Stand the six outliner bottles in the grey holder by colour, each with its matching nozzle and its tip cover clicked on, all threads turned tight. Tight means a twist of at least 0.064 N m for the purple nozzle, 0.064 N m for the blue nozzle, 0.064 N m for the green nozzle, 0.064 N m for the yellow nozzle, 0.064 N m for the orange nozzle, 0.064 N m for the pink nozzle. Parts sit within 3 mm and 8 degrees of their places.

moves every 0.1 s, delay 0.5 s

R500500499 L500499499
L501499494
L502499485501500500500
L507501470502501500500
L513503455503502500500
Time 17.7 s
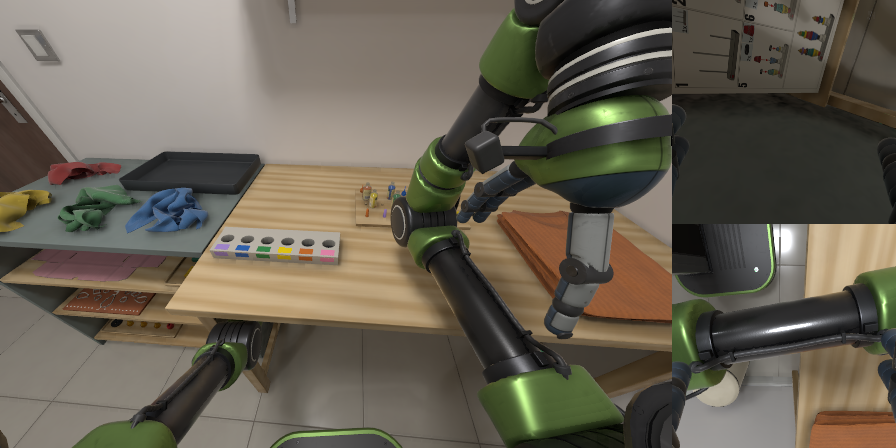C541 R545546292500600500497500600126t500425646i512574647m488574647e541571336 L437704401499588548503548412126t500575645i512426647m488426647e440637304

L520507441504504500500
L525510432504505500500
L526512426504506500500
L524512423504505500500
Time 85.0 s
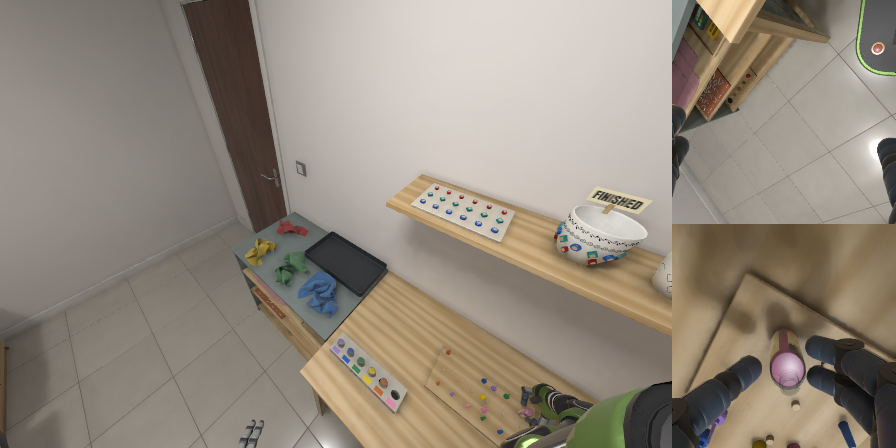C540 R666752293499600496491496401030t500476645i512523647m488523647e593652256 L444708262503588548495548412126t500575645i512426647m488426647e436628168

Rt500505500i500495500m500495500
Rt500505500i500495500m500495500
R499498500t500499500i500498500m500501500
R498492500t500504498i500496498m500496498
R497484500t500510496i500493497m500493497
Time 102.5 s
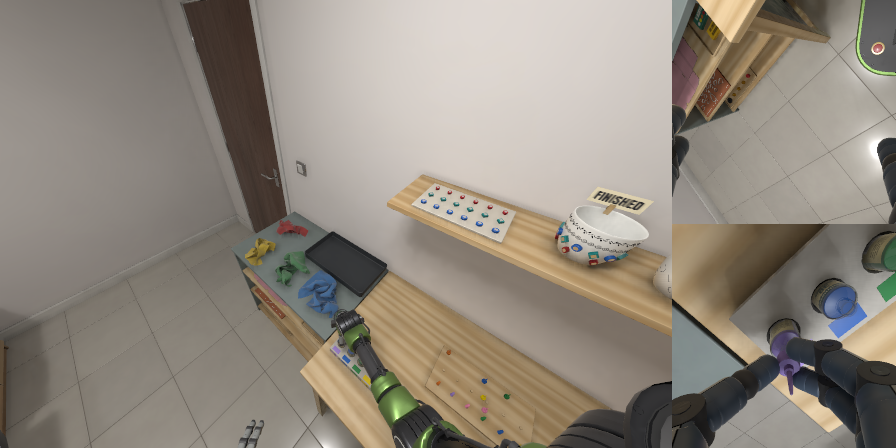C540 R505743353497600492521493402006t500488644i512510646m488512646e543659265 L444708262503588548495548412126t500575645i512426647m488426647e437628167

hold
Rt500505498m500493497
hold
R501501499
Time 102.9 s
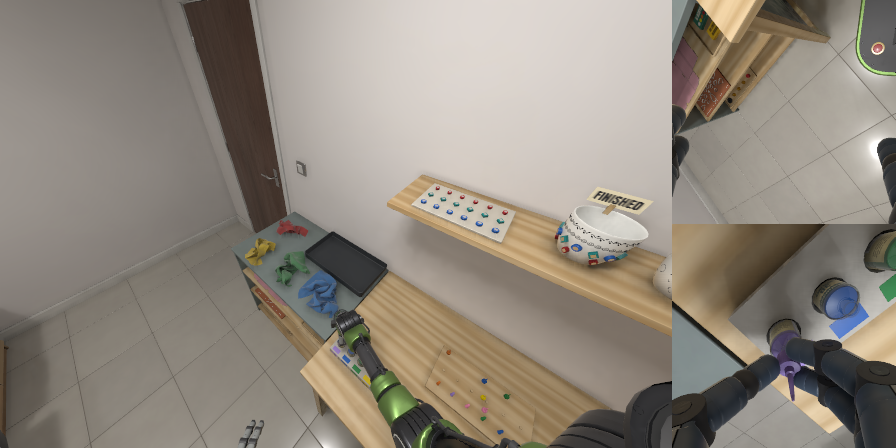C540 R505744353496600492521493402005t500489644i512510646m488512647e543659266 L444708262503588548495548412126t500575645i512426647m488426647e437628168

R501499499
R501497499
R501495500
hold
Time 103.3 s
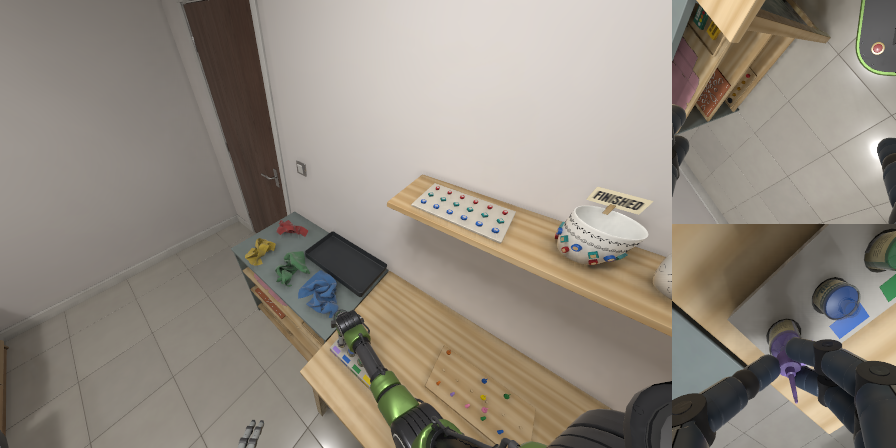C540 R504744353496600492521493402005t500489644i512510646m488512647e543659266 L444708262503588548495548412126t500575645i512426647m488426647e437628168

hold
hold
R500499499
hold
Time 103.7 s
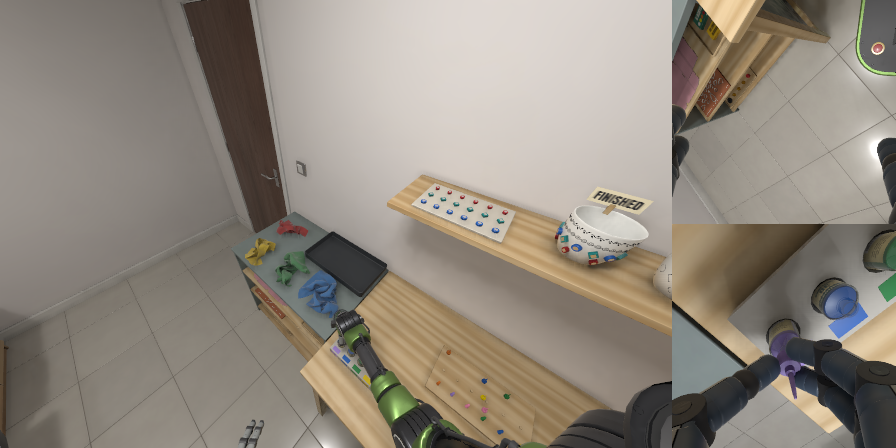C540 R505744353497600492521493402005t500489644i512510646m488512647e543659265 L444708262503588548495548412126t500575645i512426647m488426647e437628167

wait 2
R501500499499500504500
R502500499499500507500
R502501500
R502501500499500504500
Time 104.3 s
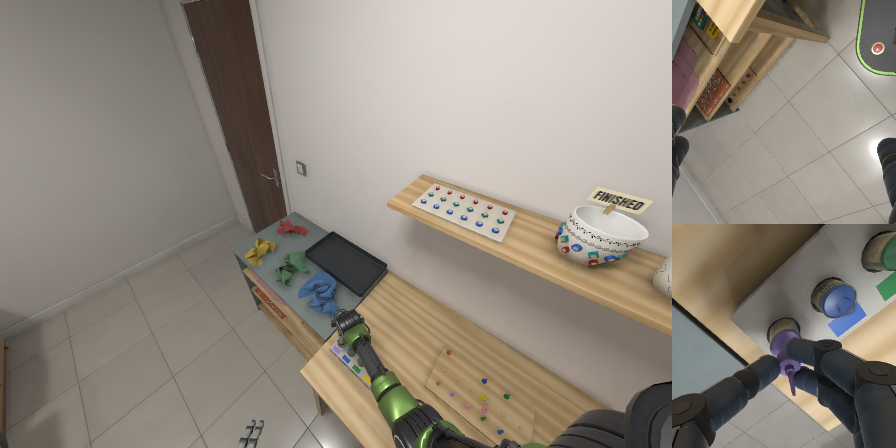C540 R505743353496600492521493402005t500489644i512510647m488512647e543659265 L444708262503588548495548412126t500575645i512426647m488426647e437628167

R501502500
R500503500
R500504500
R500504499
hold
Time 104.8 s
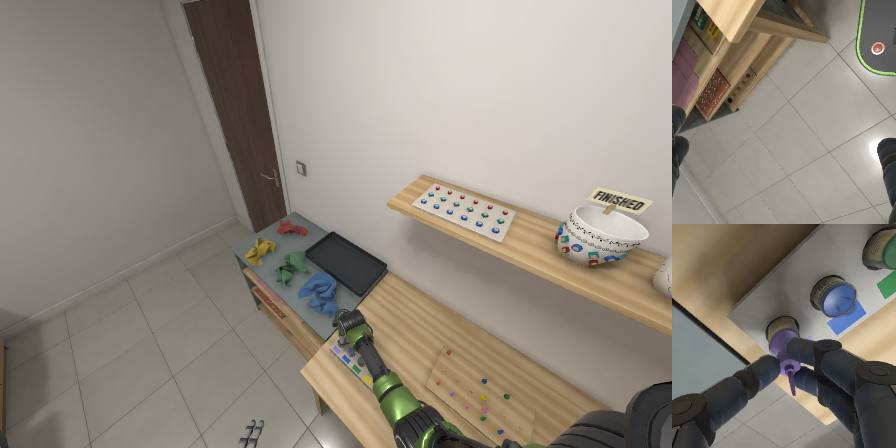C540 R505743353492599491521493402005t500489644i512510647m488512647e544660265 L444708262503588548495548412126t500575645i512426647m488426647e437628167

hold
Rm500492497
hold
hold
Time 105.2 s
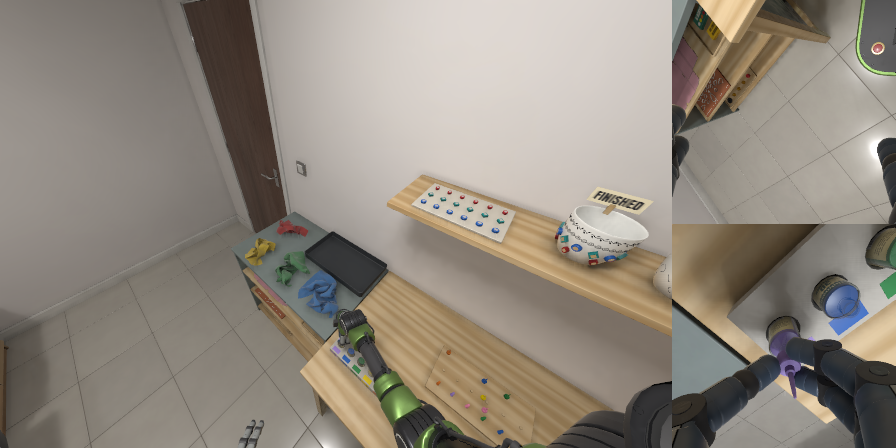C540 R505744353490599491521493402005t500489644i512510646m488512647e544659265 L444708262503588548495548412126t500575645i512426647m488426647e437628167

R501500499
R501498499
R501497499
R501496499
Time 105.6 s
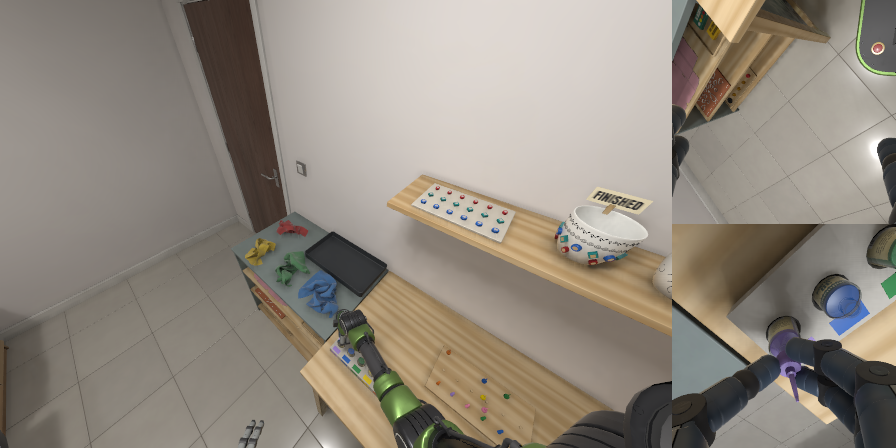C540 R505744353490599491521493402005t500489644i512510646m488512647e544659266 L444708262503588548495548412126t500575645i512426647m488426647e437628168

R500496499
hold
R500498500
hold
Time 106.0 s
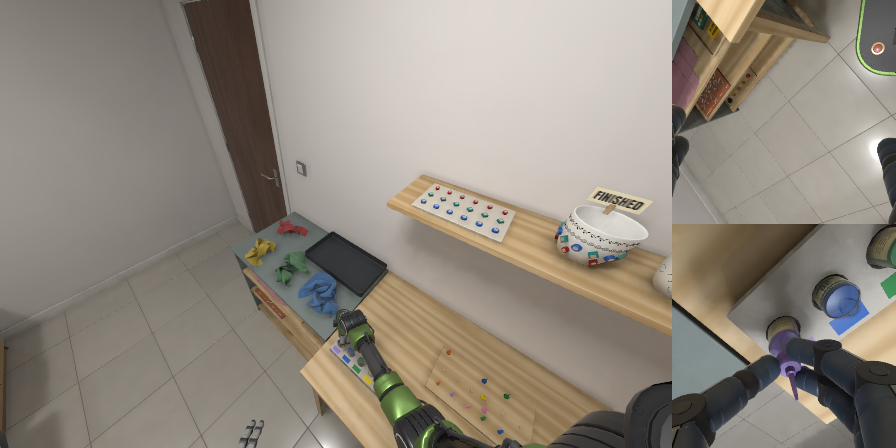C540 R505744353490599491521493402005t500489644i512510646m488512647e544660265 L444708262503588548495548412126t500575645i512426647m488426647e437628168

hold
hold
hold
R501499500
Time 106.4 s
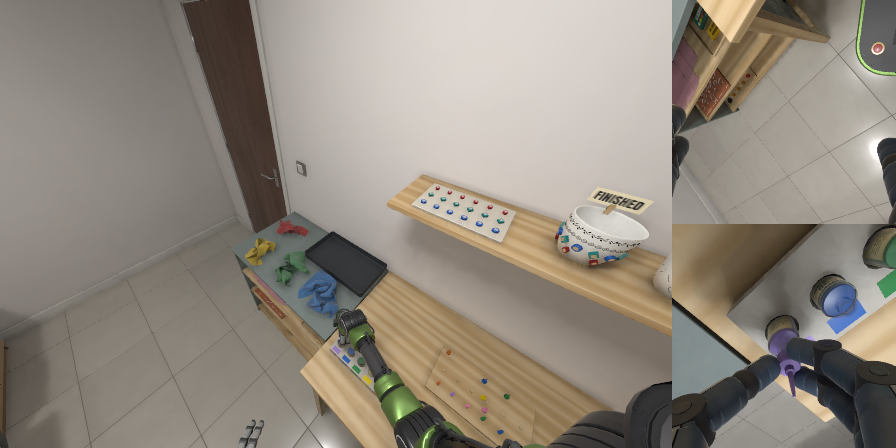C540 R505743353490599491521493402005t500489644i512510647m488512647e544660265 L444708262503588548495548412126t500575645i512426647m488426647e437628167

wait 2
R501500500500500501500
R501502500
R501503500
R501504500500500501500t500504499m500492496
R501504499
R501504499
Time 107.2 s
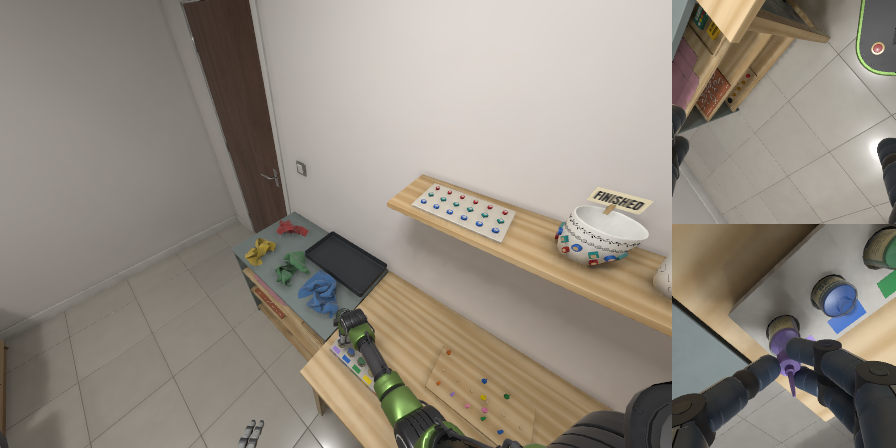C540 R505743353490599491521493402005t500489644i512510647m488512647e544660265 L444708262503588548495548412126t500575645i512426647m488426647e437628167

hold
hold
Rt500506497i500498499m500495498
hold
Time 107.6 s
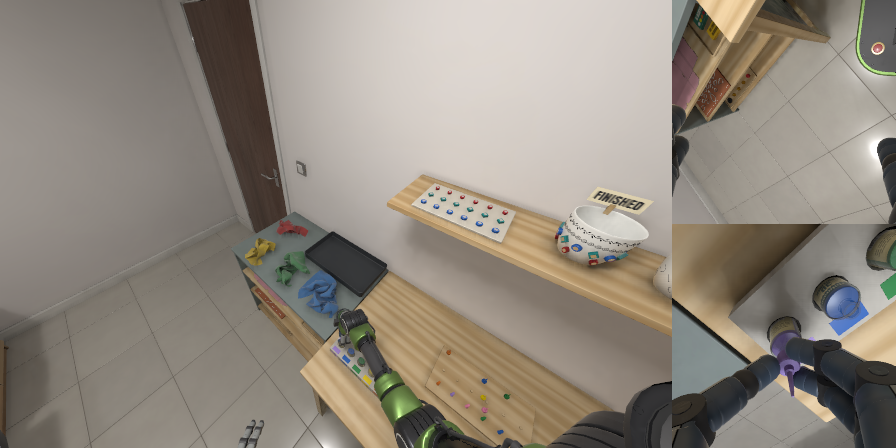C540 R505744353489599491521493402005t500488645i512510646m488511646e544660265 L444708262503588548495548412126t500575645i512426647m488426647e437628167

hold
hold
R500499499
R500497499
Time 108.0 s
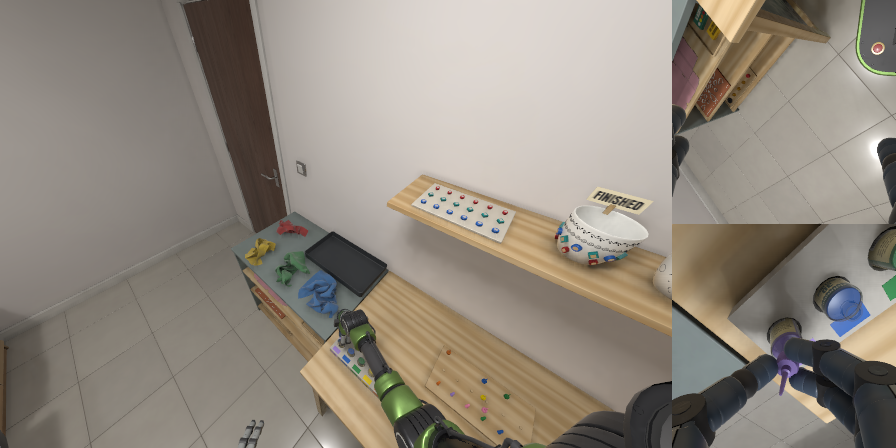C540 R505744353489599491521493402005t500487645i512509646m488510645e544659266 L444708262503588548495548412126t500575645i512426647m488426647e437628168

R500495499
R501494499
hold
hold
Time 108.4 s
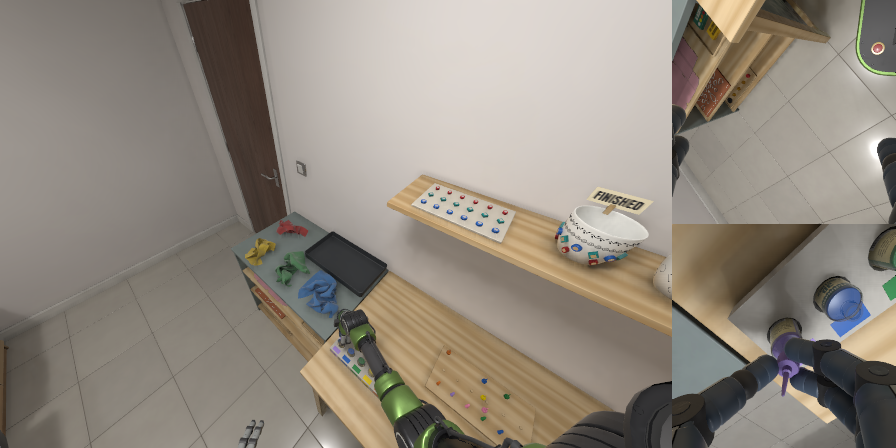C540 R505744353489599491521493402005t500488644i512509646m488511646e544659266 L444708262503588548495548412126t500575645i512426647m488426647e437628167

hold
R500499500
hold
hold
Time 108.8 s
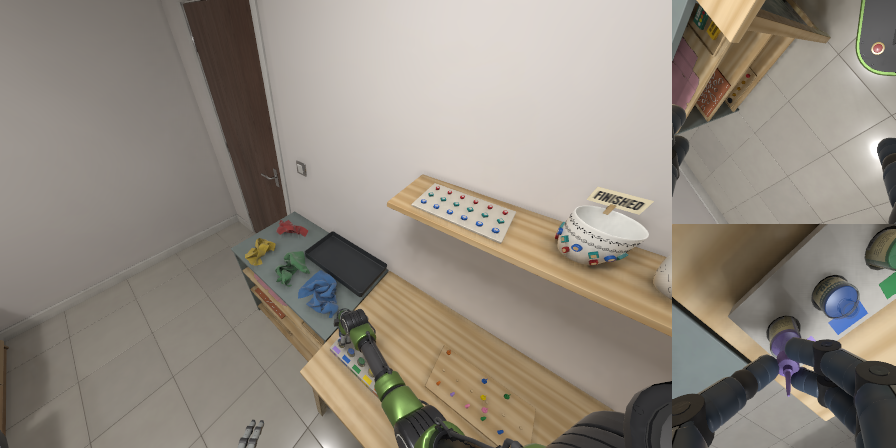C540 R505743353489599490521493403005t500488644i512509646m488511646e545660265 L444708262503588548495548412126t500575645i512426647m488426647e437628167

R500500499503500499500
R500500498506500498500
R500500497508500498500
R499500497508499498500
R500501498506499498500
R500501499
R500502500
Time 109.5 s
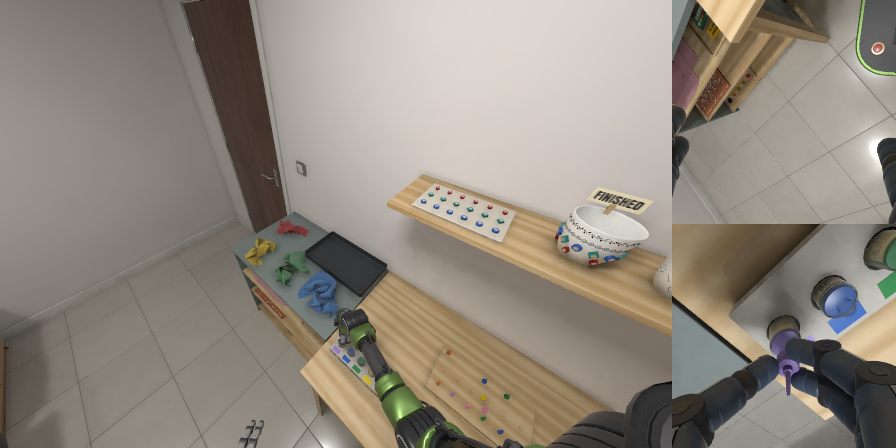C540 R505743353489599492521494402005t500488644i512509646m488511646e545660264 L444708262503588548495548412126t500575645i512426647m488426647e437628167

R500504499
R500504499
R500504499
hold
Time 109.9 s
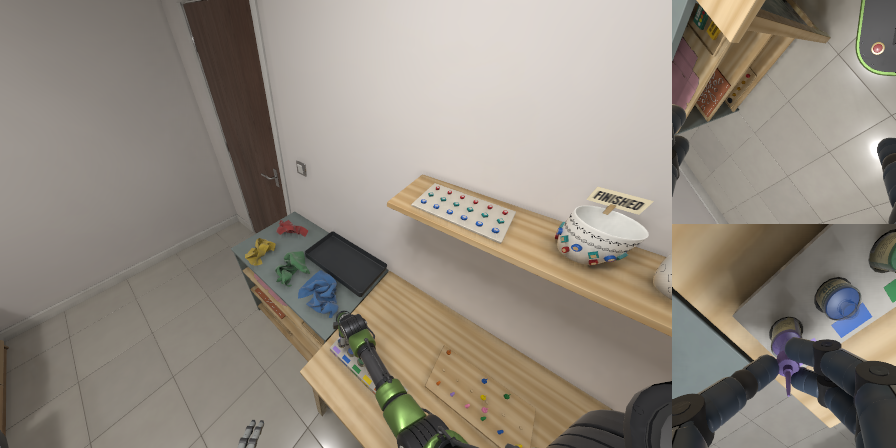C540 R505743353492600500522501402005t500488644i512509646m488511646e546661261 L444708262503588548495548412126t500575645i512426647m488426647e437628168

hold
hold
hold
R501501500
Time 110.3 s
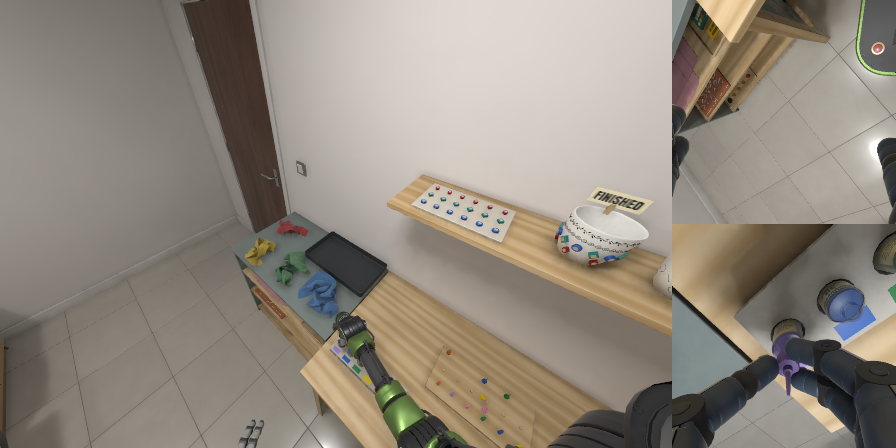C540 R505744353492600500522502402005t500488644i512509646m488511646e546661261 L444708262503588548495548412126t500575645i512426647m488426647e437628167

hold
hold
hold
Rt500504499m500496499
Rt500502500i500499500m500499500
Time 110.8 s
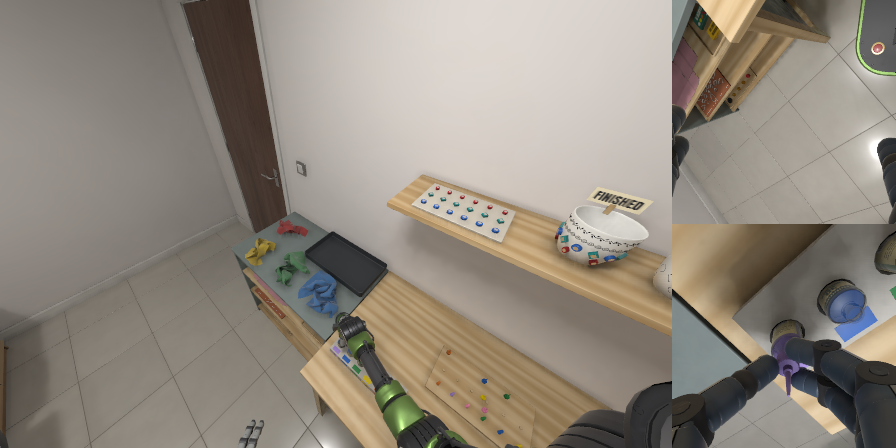C540 R505745353492600500522502402005t500488644i512509646m488511646e545661261 L444708262503588548495548412126t500575645i512426647m488426647e437628167

R500499500t500499500i500501500m500501500
R500499500499501499500t500498500i500502500m500502500
R498499500495501495500t500497500i500504500m500503500
R495498500491501490500t500496500i500504500m500504500
R495497501492501491500i500504500
Rt500499500
R499499500498500497500i500501500
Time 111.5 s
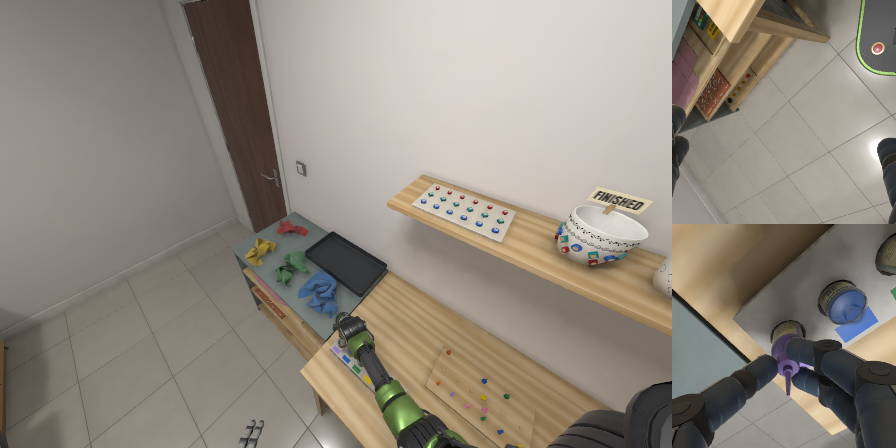C540 R505745353492600500522502402008t500487645i512510646m488513646e545661261 L444708262503588548495548412126t500575645i512426647m488426647e437628167

hold
hold
hold
Rt500502501i500497501m500497501
